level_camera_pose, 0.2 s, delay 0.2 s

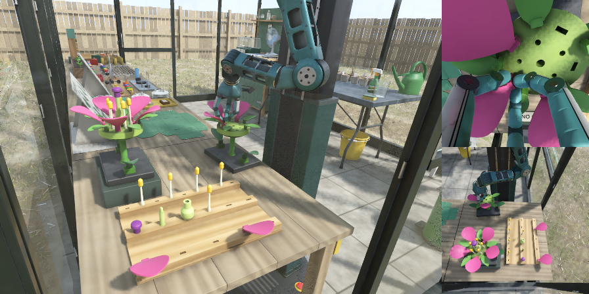R 32 338 1029, -11 99 6, -16 4 -99, 10, tips 0 -17 152, 5 3 148, -15 9 152. Base. Camera 509, 2 41 91, 100 -4 0
R508585507489599506484504401010t500500500i500500500m500500500 B500500500

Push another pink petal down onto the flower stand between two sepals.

R509579507499600500488500401027t500495501i513507504m496503500
